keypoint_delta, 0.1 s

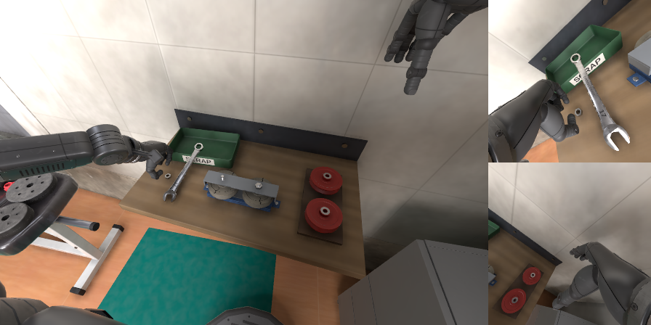R 250 151 342, 0 100 0, 24 0 97, 96, tips 15 -12 123, 21 106 124, 4 106 125, -13 107 122, -28 104 102. L -261 501 440, 0 100 0, -29 0 -96, 13, tips 17 -27 106, 17 -67 107, 7 -43 74, -10 -40 65, -21 -39 58. Base. Head 14 46. Camera 1415, -1 73 68, 100 2 0

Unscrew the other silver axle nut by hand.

R500500500 L509457497496501497505501504t500501500i500499500m500500501r500500501l500500502 B500500500
